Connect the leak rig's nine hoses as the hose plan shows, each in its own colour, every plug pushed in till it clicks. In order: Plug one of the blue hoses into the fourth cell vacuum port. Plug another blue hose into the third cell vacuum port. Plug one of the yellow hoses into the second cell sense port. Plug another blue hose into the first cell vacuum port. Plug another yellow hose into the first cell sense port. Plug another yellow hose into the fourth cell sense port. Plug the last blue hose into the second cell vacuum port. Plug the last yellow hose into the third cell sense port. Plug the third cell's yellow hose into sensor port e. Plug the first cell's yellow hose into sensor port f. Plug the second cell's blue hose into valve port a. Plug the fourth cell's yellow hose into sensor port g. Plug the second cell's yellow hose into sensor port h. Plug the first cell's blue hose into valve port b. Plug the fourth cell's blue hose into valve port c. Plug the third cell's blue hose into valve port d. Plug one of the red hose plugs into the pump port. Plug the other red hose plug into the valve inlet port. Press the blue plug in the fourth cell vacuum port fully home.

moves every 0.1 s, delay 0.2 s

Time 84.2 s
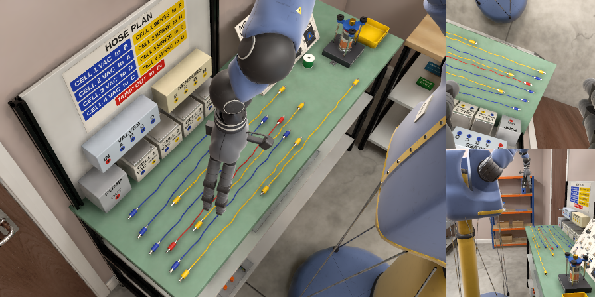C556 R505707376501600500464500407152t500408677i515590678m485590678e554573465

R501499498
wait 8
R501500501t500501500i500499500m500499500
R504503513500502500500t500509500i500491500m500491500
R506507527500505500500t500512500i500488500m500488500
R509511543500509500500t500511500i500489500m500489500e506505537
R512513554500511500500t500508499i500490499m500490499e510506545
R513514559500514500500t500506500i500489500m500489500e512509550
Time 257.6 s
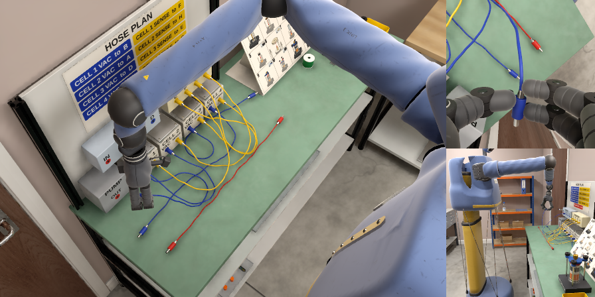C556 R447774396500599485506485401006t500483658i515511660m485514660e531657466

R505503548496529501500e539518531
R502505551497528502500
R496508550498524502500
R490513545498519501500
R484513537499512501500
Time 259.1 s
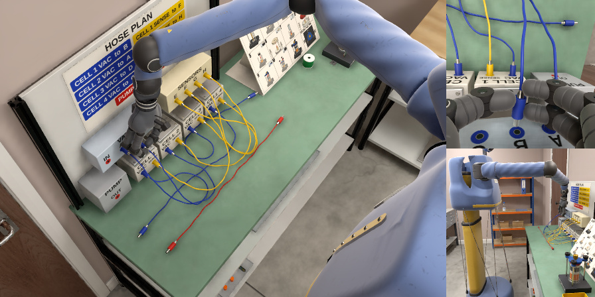C556 R440783441485597481442476422007t500483658i515511661m485514660e554671486

hold
R500498497
hold
hold
hold
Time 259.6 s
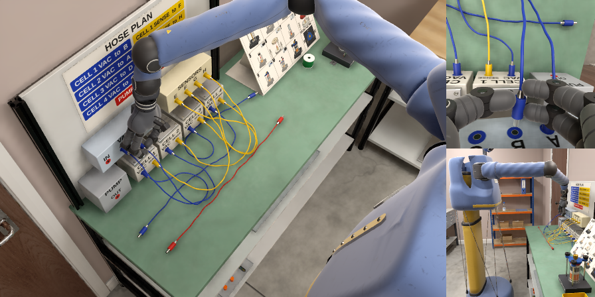C556 R440783440485597481442476422007t500483658i515511661m485514660e554671486

hold
R498499502499497499500t500505498m500495498
R496500505499495498500t500506497i500494496m500494497
R494499505499497499500
R495498502t500507497
R496498502i500494497
R497499501
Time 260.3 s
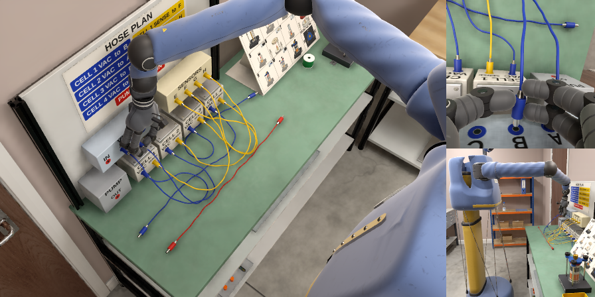C556 R438784442487597479446476420006t500483658i515510660m485514660e552671484

R498499500
hold
Ri500493496m500493497
Rt500508496i500492496
R499499500t500511494i500490494m500490495
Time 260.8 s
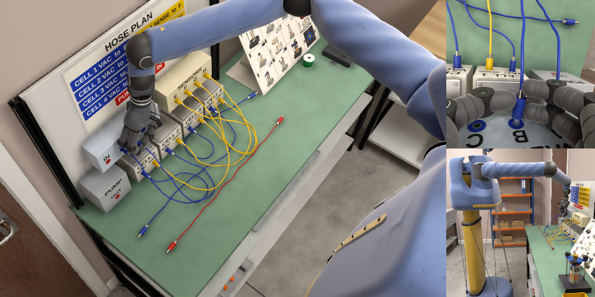C556 R437783443487597479446475420006t500483658i515511661m485514660e551671484

R498498501t500516490i500485491m500486492
R497498502t500517490m500485492
R495498503i500484491
R494498504
R494498504
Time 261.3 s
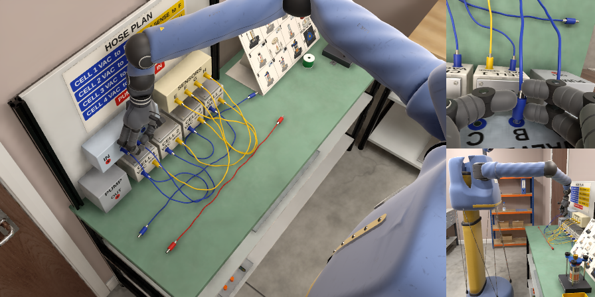C556 R436783444487597479446475420004t500485658i515510660m485514660e551671484

R493498504t500517490
R494498504
hold
hold
R498498500
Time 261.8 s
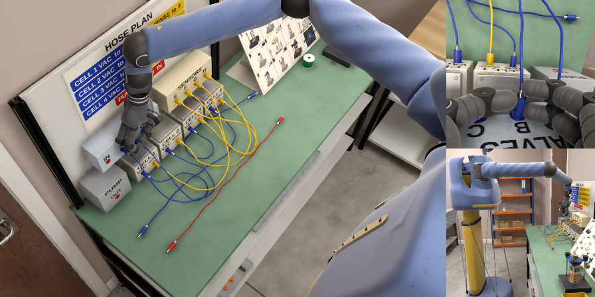C556 R435783445487597479446475420004t500485658i515510661m485514660e549671483

R500498499t500512493i500490494m500489494
Rt500502498i500501498m500498498
R500497498t500495500i500508499m500505499
R504488495t500494501i500509500m500506500
R511479490500499500500t500495501i500509500m500505500
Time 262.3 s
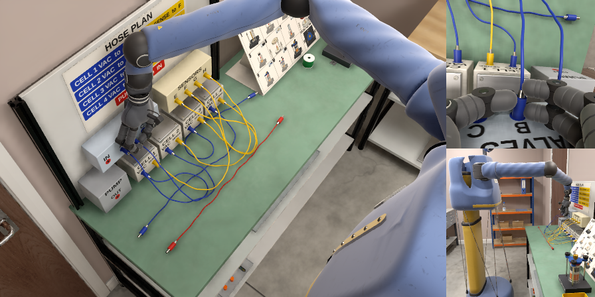C556 R435783445487597479446475420006t500484658i515512660m485515661e550671483

R524476479501496499500i500504500m500503500
R532478469501492499500t500499500m500501500e512484507
R527484456502483499500t500501500
R516490449503475498500t500501500m500499500
R502495446503471497500
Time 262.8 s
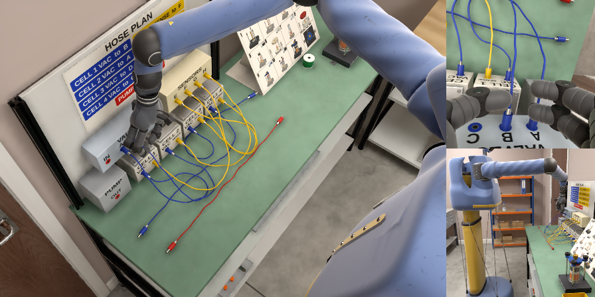C556 R445774435488597480453477415019t500478659i515520660m485520660e555665487

R492498450504471497500
R487499454504471499500
R487499457504471500500
R487502460504471500500e461486462
R487506461504472501500
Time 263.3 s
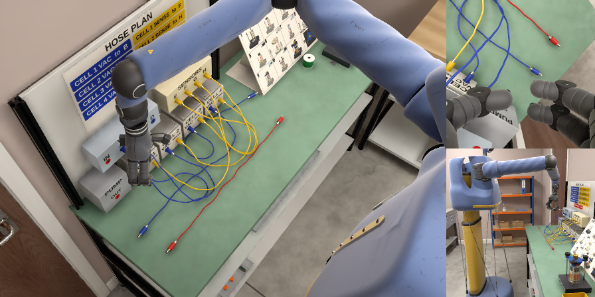C556 R445772412500599483497483401017t500479659i515520660m485519660e539657474

R487514464504472501500
R489522467504471502500
R490530473504471503500
R494536481504472503500
R497542489503473503500e483513478
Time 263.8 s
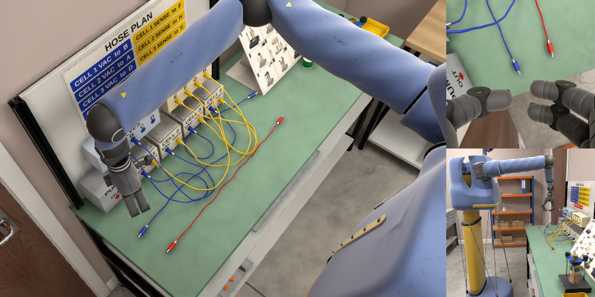C556 R439778392505600492550490414017t500479659i515520660m485519660e520653454

R499545494502474504500
R501542497502478504500
R502537499502483503500
R502530499501488502500
R501523499500493502500
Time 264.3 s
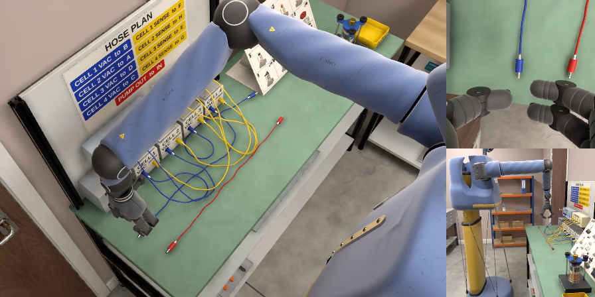C556 R437803387502600499587498451017t500479659i515520660m485519660e512660443

R500511499
R501503499
hold
hold
hold
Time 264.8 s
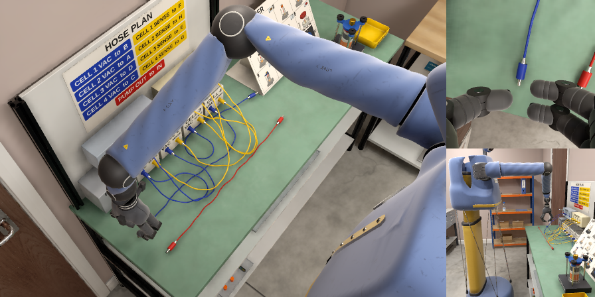C556 R437812387500600500591500458017t500479659i515520660m485519660e510666442

hold
R501499500
hold
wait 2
R504511506t500498500i500501500m500502500
R508524512501499500500
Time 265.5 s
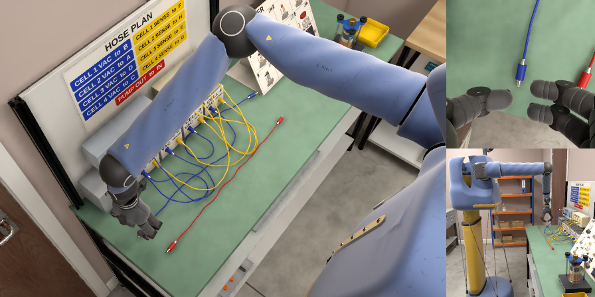C556 R437812387500600500591500458017t500479659i515520660m485519660e511666442

R509529513
R506526510
R504522505
R502516502
R501508499
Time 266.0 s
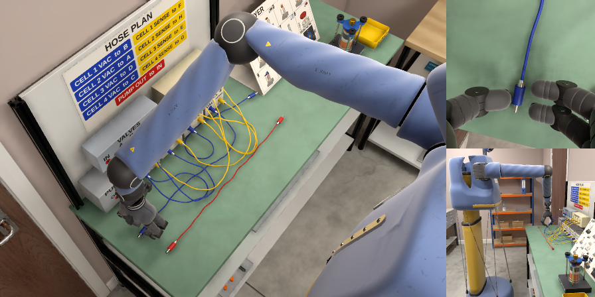C556 R440823392500600500591500459021t500477659i515521660m485521660e512674444

R500502499
hold
hold
Rt500506500i500496500m500496500
hold
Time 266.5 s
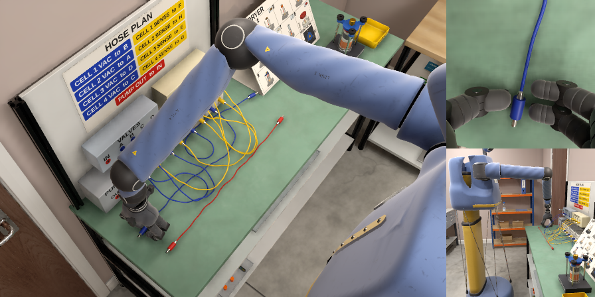C556 R440828393500600500591500459020t500477658i515521660m485521660e512677444

Ri500496500
Rt500503501i500496501m500496501
Rt500502501i500496501m500496501
Rt500498501i500496501m500496501
Rt500497500i500495500m500501500
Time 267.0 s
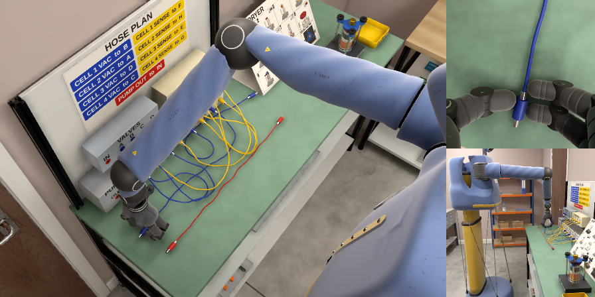C556 R440828393500600500591500459010t500483658i515516660m485517660e512677444

Ri500495500
Ri500495500
Ri500495500
Ri500495500
Ri500495500
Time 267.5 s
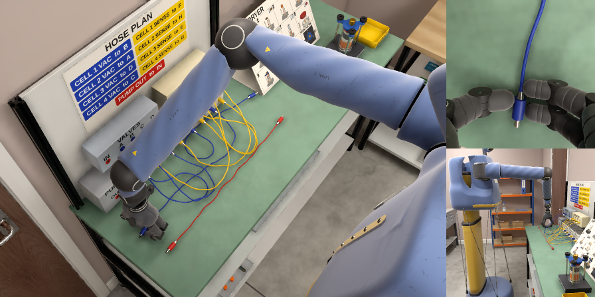C556 R440828393500600500591500459010t500481658i515511660m485516659e512677444

Ri500495500
Rt500503499i500499499m500499500
Rt500506498i500498498m500497499
Rt500508497i500496497m500495498
R501494498i500496498
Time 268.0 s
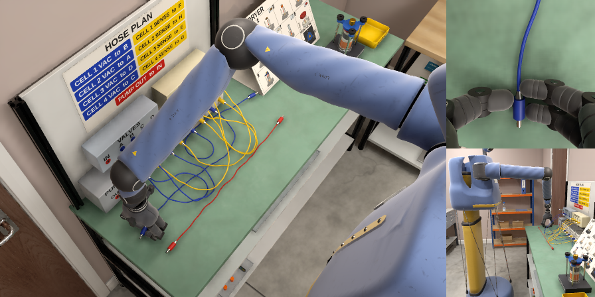C556 R440828393500600500591500459009t500481658i515509660m485516660e512677444

R504482497500501500500
R514473491500503500500i500495498
R529470482499508499500
R544475477499512498500
R553481478499515498500m500495498e515494521
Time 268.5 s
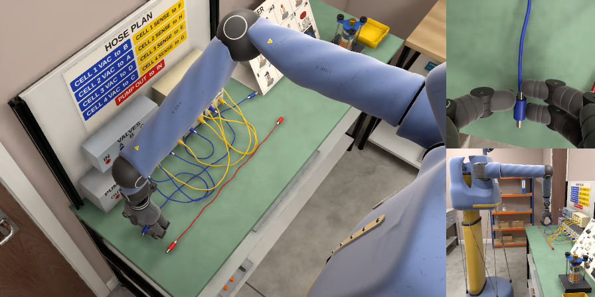C556 R444820390500600500590500456007t500483658i515509660m485516659e514673447

R558487483498517497500e518498524
R560488491498519497500
R562489499498521497500
R563489505497522497500
R560485510497523497500e540500540
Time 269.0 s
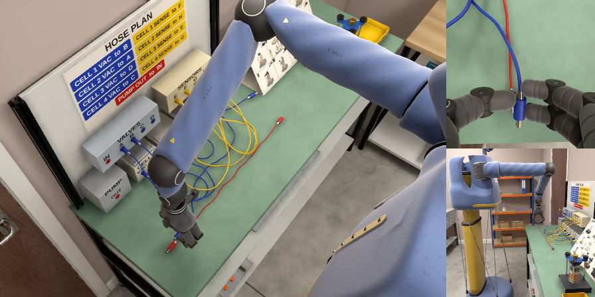C556 R474811383502600497572497430007t500483658i515509660m485515659e524669460

R557479514497524497500e545494540
R547470518496524497500
R532459523496525497500
R512452527496525497500e548472530
R492449529496525498500e542469523
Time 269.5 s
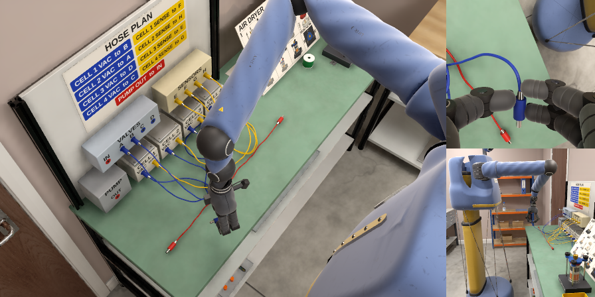C556 R503799390502599490535490407007t500483658i515509660m485515659e547668481

R476454532496525499500e535475516
R466463537497525499500e528483513
R461475539497524499500e521493510
R456483542497523500500e516499508
R456492542497522501500e512505506
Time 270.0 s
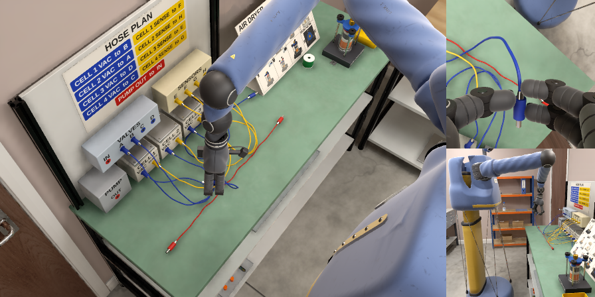C556 R494776408497599484490483402007t500483658i515509660m485515659e567654492

R455496541497520502500e504507502
R454501541498519502500
R454505540499517502500
R457509537499514502500
R461511532500511502500e486513494
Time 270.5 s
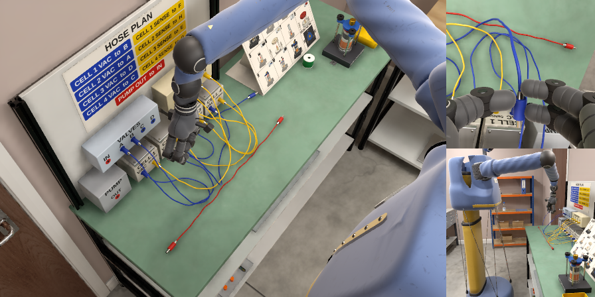C556 R469774431490597480454478414007t500483658i515509660m485515659e571656494

R467512526501508501500e484510493
R474512520e485510493
R479511515e487510494
R484509511e490508496
R490506507e492507496
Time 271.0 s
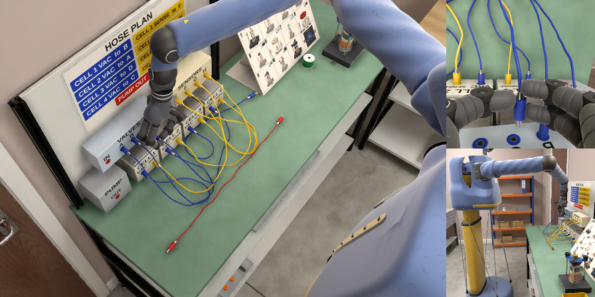C556 R450781447486597481442476422007t500483658i515509660m485515659e563662491

Re496505498
R500500498500500501500t500504498i500496498m500497499
R500498498
hold
hold
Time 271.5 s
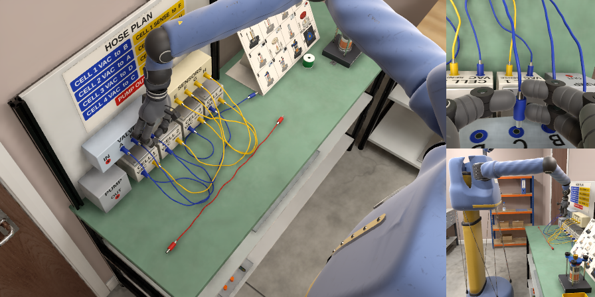C556 R447783450485597481442476422007t500483658i515509660m485516660e561664490

hold
R500499498
R500499498
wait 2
R499499500500503498500t500506497i500494497m500495498
R498498502499505497500
R496498502499504498500
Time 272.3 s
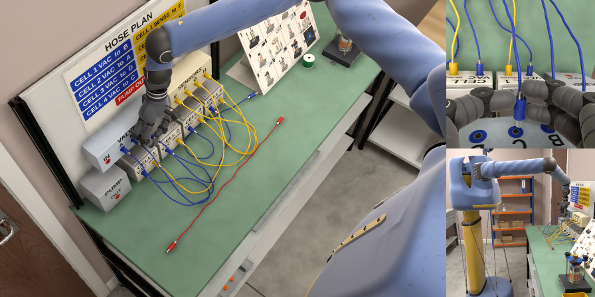C556 R447783450485597481442476422007t500483658i515509660m485516660e561664490

R496499503m500495498
R496499502500500500500
R497499502
R498498500
R499498499
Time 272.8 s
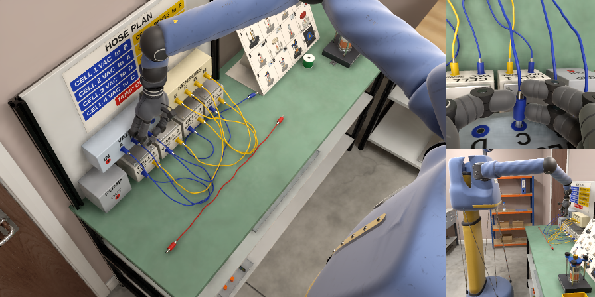C556 R445783452487597480438476425006t500483658i515509660m485515660e558665489

hold
Rt500508496i500493496m500494497
Rm500493497
Rt500510495i500491496m500492496
R499499500500498500500t500515491i500487492m500487493
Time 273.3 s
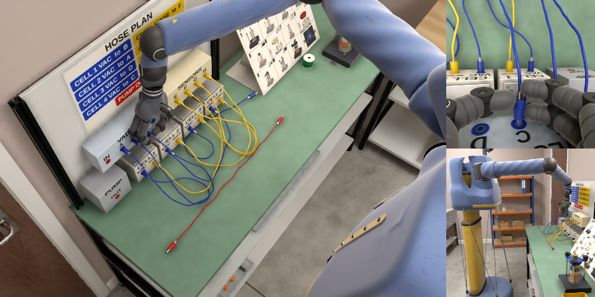C556 R444783452487597480438476425006t500483658i515509660m485515660e558665488

R498499502500495501500t500517490i500485492m500486493
R496498503501496501500i500485491m500486492
R494498503t500517490
R493498503500499500500m500485492e492498495
R493498504
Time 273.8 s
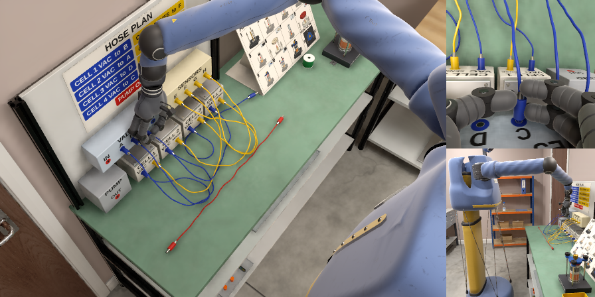C556 R444783453487597480442476422004t500484658i515508660m485515660e558665488

hold
hold
hold
R497498501
Ri500485491
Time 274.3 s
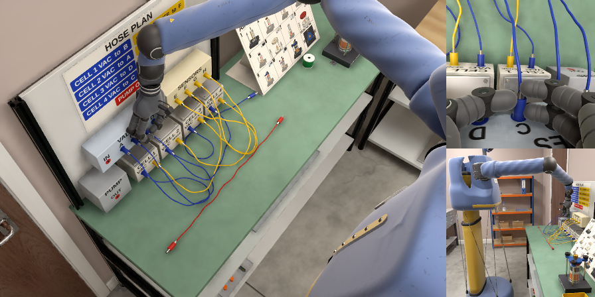C556 R442783454487597480442476422004t500484658i515508660m485514660e556664487

R498498500t500514492i500489493m500489494
R500498499t500505496i500500497m500497497
R500498498t500497500i500509500m500504500
R500497498t500495501i500510500m500505500
R504490495t500494501i500510500
R510480490i500505500m500504500
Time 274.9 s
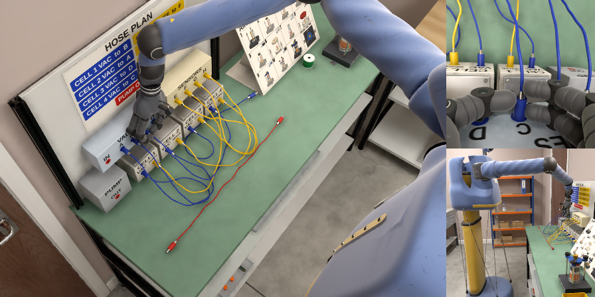C556 R442783454487597480443476422009t500483658i515513660m485516660e557664487

R521476481500502499500t500499500m500501500
R534477474500504499500e523490512
R546483485501508499500i500499500e536491518
R552489504501513499500
R550494523501516498500
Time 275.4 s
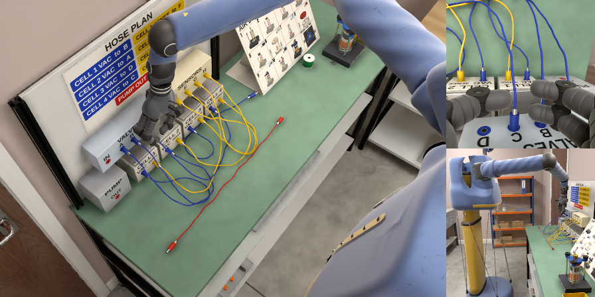C556 R454774446486597481439477425018t500479659i515520660m485520660e564659491

R545497537501518497500e547499518
R541499544501520497500e545500515
R539499546502521497500e544500513
R538499547502522497500e542503511
R537498546502523496500e538503509
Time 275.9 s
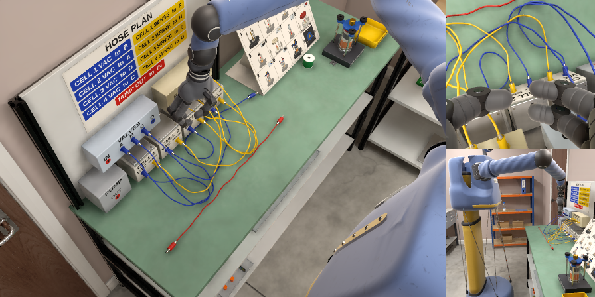C556 R479772464484598489416481449018t500479659i515519660m485520660e590657502

R538498546501525496500e537500507
R538498546501525496500
R538498547501525496500
R537498546501525496500e529502503
R538499547501526496500e528499502
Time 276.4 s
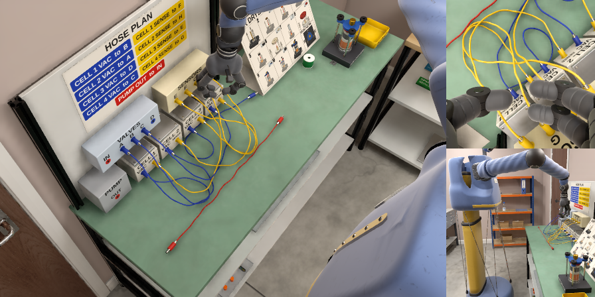C556 R500772490487599497401487490018t500479659i515519660m485520660e612658507

R537499547501525496500e524497501
R536505546500523496500e519493500
R534513543500522496500e514498500
R530527537500522496500e508511501
R522541527500520497500e501524502
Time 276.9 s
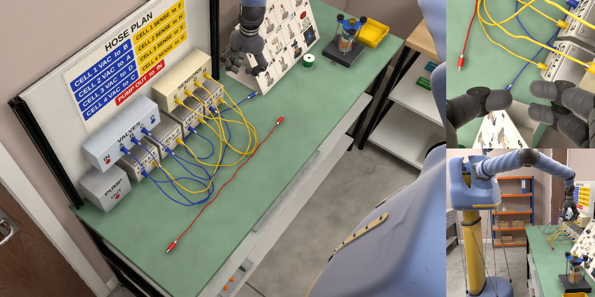C556 R520774517494600501407494536018t500479659i515519660m485520660e627656508

R513550517500518498500e494529502
R505550506500515498500e489530502
R501545500500512499500e487528501
R499539497500509499500
R500530497500506500500e492527500
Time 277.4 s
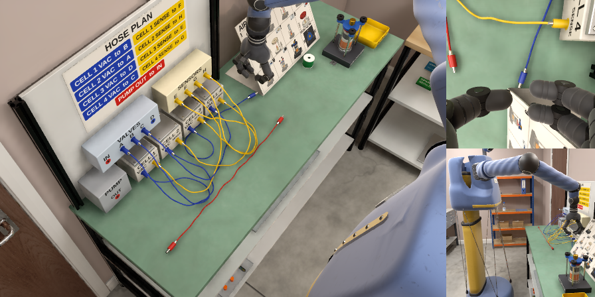C556 R529798528500600500424500565018t500479659i515519660m485520660e627666508

R500523498501503500500
R500513499501502500500
R499503498
hold
R500498498
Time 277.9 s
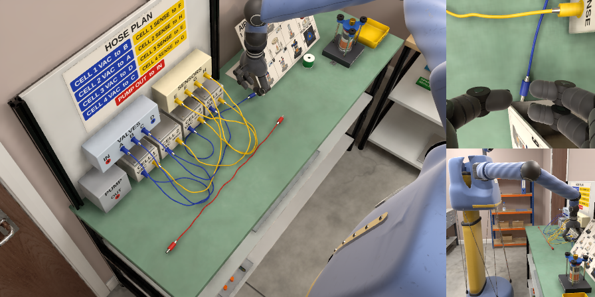C556 R528811528501600500430500572018t500479659i515519660m485520660e624677508

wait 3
R500498499
hold
hold
R499511502500492501500t500499500i500502500m500501500
R498525505500485501500
R498531505500484500500
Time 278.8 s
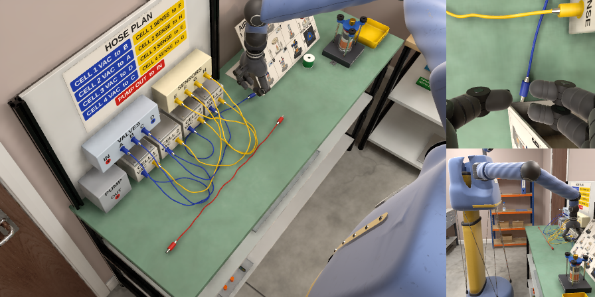C556 R528811528501600500430500572018t500479659i515519660m485520660e624677508

R498527504500488500500t500499500m500501500
R499521501500493500500
R500514500
R501506499
R501501498501500501500
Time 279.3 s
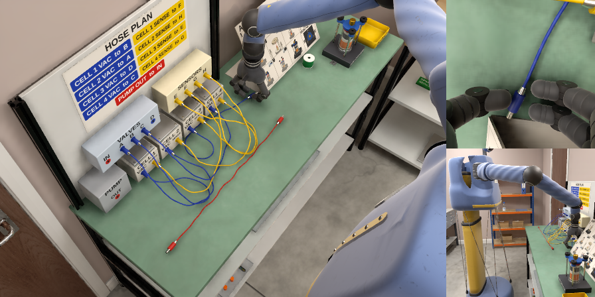C556 R527826531500600499416501554020t500478659i515521660m485521660e618684507

hold
hold
Rt500505500i500496500m500495500
hold
Ri500496500
